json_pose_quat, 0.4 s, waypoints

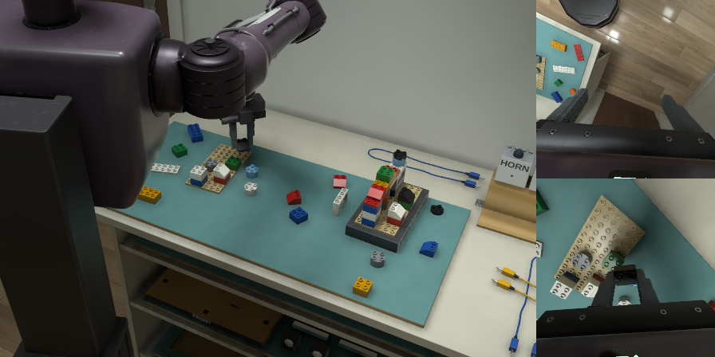R 559 -183 95, -1 -1 -100, 44 -90 0, 30. L 432 353 455, 0 0 -100, 0 100 0, 110. Base. Camera -758 -415 991, 79 10 -60, 13 -99 1
{"right": {"position": [0.559, -0.183, 0.095], "rotation": [0.003, 0.974, 0.227, -0.004], "gripper": 0.030}, "left": {"position": [0.432, 0.353, 0.455], "rotation": [0.001, 0.000, -1.000, 0.000], "gripper": 0.110}, "base": [0.000, 0.000, 0.000]}

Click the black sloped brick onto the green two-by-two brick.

{"right": {"position": [0.557, -0.174, 0.096], "rotation": [0.001, 0.920, 0.391, 0.000], "gripper": 0.000}, "left": {"position": [0.433, 0.353, 0.455], "rotation": [0.000, 0.000, -1.000, 0.000]}}
